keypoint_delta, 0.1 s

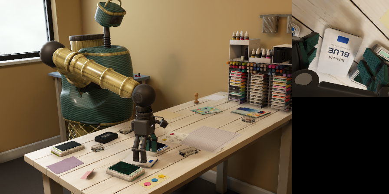R -17 506 1135, -1 100 0, -40 0 -92, 92. Base. Camera 542, -1 24 97, 100 3 0

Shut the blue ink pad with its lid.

R500514502501500499501500499
